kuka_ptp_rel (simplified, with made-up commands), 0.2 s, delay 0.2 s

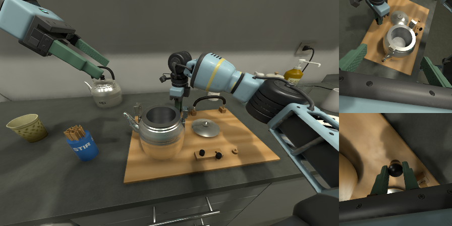R joints 121 24 -84 66 -88 103 -11, 606 -182 60, 0 -2 -100, 81 -59 1, 28. L joints 139 35 -80 83 -47 77 -27, 492 62 291, 4 -71 -70, -100 -7 0, 110. Torso joints 443. Base. Head -15 34. Camera 179 -22 347, 80 -22 -56, -26 -97 0

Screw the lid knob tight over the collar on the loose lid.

R: PTP_REL {A1 3.40, A2 7.83, A3 -2.20, A4 10.21, A5 4.27, A6 -0.10, A7 4.76}
R: GRIP(1.2)
L: PTP_REL {A1 -0.09, A2 0.03, A3 0.00, A4 -0.03, A5 -0.01, A6 0.01, A7 -0.07}
